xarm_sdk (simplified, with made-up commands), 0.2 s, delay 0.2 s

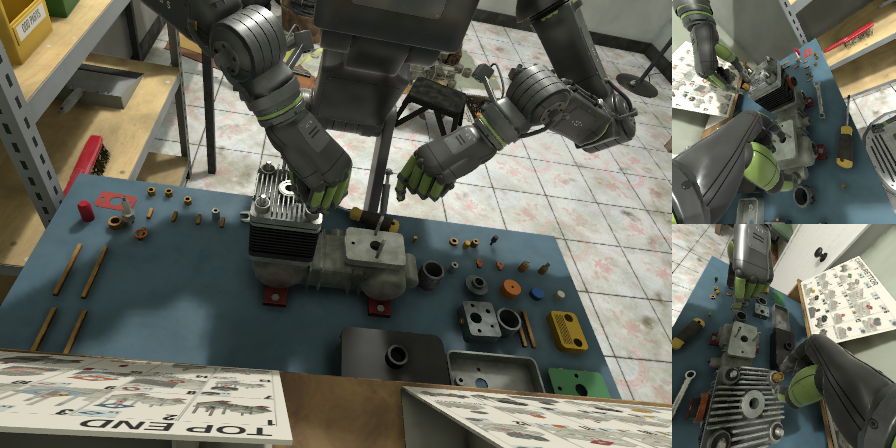R 467 -112 225, 0 0 -100, 42 91 0, 10, tips 15 29 124, 15 65 125, 7 43 73, -10 41 64, -22 39 59. L 371 73 181, -1 0 -100, -31 95 0, 39, tips 15 -10 124, 15 -84 125, 7 -43 74, -10 -40 66, -21 -39 60. Base. Camera 892 -154 662, -66 13 -74, -1 98 18
right.set_servo_cartesian([466.6, -111.6, 225.1, -179.9, 0.3, 155.1])
right.set_gripper_position(92)
right.move_thumb(15.1, 28.9, 124.3)
right.move_index(15.0, 65.3, 125.5)
right.move_middle(6.5, 43.4, 72.9)
right.move_ring(-9.6, 41.0, 64.1)
right.move_little(-21.6, 38.9, 58.8)
left.set_servo_cartesian([370.6, 73.0, 181.3, 179.9, -0.3, -161.8])
left.set_gripper_position(347)
left.move_thumb(14.8, -9.6, 124.1)
left.move_index(15.1, -84.3, 125.2)
left.move_middle(6.6, -43.4, 74.4)
left.move_ring(-9.8, -40.2, 66.0)
left.move_little(-21.3, -39.3, 59.7)
base.move(0.0, 0.0, 0.0)

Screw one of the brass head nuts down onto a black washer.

right.set_servo_cartesian([466.8, -110.7, 225.4, -179.8, 0.2, 193.6])
right.set_gripper_position(90)
right.move_thumb(15.3, 29.0, 124.3)
right.move_index(14.9, 65.3, 125.8)
right.move_middle(5.8, 43.6, 74.1)
right.move_ring(-9.6, 40.0, 65.5)
right.move_little(-21.5, 38.9, 59.3)
left.set_servo_cartesian([370.6, 73.1, 181.8, 179.9, -0.3, -161.8])
left.move_thumb(14.8, -8.8, 124.8)
left.move_index(15.2, -84.5, 125.2)
left.move_middle(6.6, -43.3, 73.6)
left.move_ring(-9.9, -40.1, 65.2)
left.move_little(-21.1, -39.3, 59.8)
base.move(0.0, -0.1, 0.0)
